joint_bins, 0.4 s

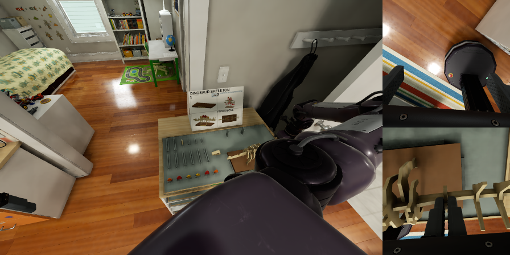R joints 70 111 -115 72 -49 20 86, 107 -721 955, 1 0 -100, -50 -87 -1, 4. L joints 146 53 -135 117 -79 29 144, 420 275 1220, 0 0 -100, 0 -100 0, 110. Torso joints 879. Base. Head -40 48. Camera 114 -53 1589, 51 -43 -75, -64 -77 0

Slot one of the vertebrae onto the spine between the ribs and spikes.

128 128 128 128 128 128 128 45 128 128 128 128 128 128 128 255 128 128 128 128 128 128
